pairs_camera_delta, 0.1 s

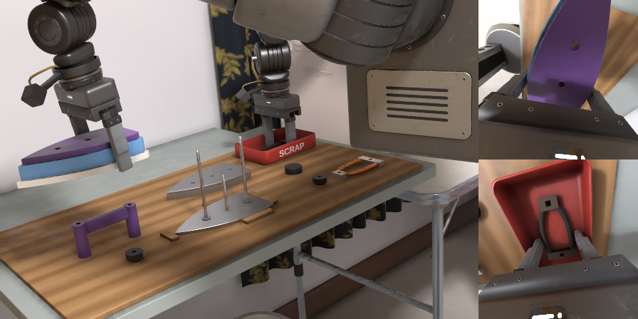R 97 -37 1451, 10 94 31, -64 -18 75, 62. L -207 -6 953, 21 90 39, -65 -17 74, 103. Base. Camera 1237, -10 -94 -31

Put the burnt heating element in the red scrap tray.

R: position x=-1 y=-9 z=-3 rotation rx=+0.1 ry=+0.0 rz=+0.0 grip=+6 | L: position x=+0 y=-1 z=+0 rotation rx=-0.1 ry=+0.0 rz=+0.0 grip=-10 | base forward=+0 left=+0 turn_left=+0.0
